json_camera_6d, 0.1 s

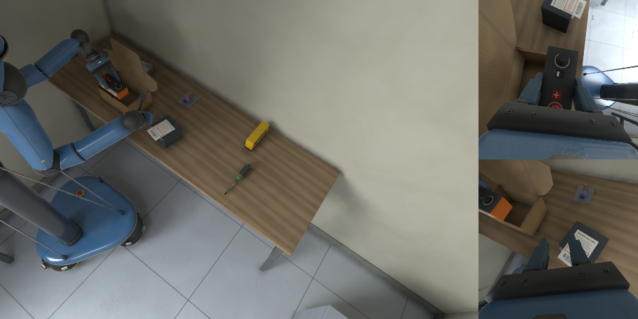R -420 -206 1312, -3 -27 96, 99 10 6, 39. L -615 -370 1393, 38 73 57, -58 67 -47, 59. Base. Camera 1251, 10 -51 -86
{"right": {"position": [-0.420, -0.206, 1.312], "rotation": [0.114, -0.957, -0.268, 0.993, 0.101, 0.063], "gripper": 0.039}, "left": {"position": [-0.615, -0.370, 1.393], "rotation": [0.720, 0.151, -0.677, -0.580, 0.667, -0.468], "gripper": 0.059}, "base": [0.000, 0.000, 0.000]}

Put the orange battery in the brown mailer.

{"right": {"position": [-0.421, -0.256, 1.318], "rotation": [0.007, -0.943, -0.333, 0.980, -0.059, 0.188], "gripper": 0.030}, "left": {"position": [-0.606, -0.395, 1.415], "rotation": [0.720, 0.150, -0.678, -0.580, 0.668, -0.467], "gripper": 0.049}, "base": [0.000, 0.000, 0.000]}
